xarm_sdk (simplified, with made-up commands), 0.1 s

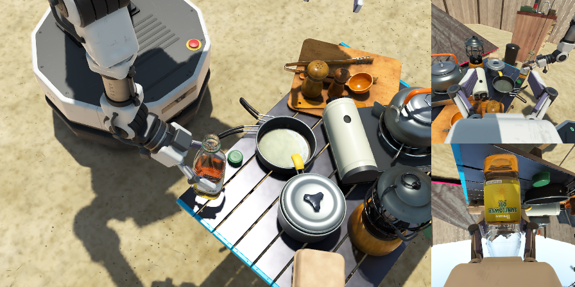R 621 -197 503, 71 41 -57, -50 87 0, 57. L 569 186 692, 59 -80 -7, -80 -60 10, 96. Camera 923 -522 1395, -34 36 -87, 69 73 4
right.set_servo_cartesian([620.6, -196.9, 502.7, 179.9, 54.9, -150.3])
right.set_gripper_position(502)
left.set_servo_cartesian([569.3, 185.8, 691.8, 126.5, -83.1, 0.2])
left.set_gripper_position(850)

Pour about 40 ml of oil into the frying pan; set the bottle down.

right.set_servo_cartesian([621.5, -196.7, 516.5, 183.5, 54.8, -147.3])
right.set_gripper_position(471)
left.set_servo_cartesian([569.7, 185.6, 691.5, 126.7, -83.2, 0.0])
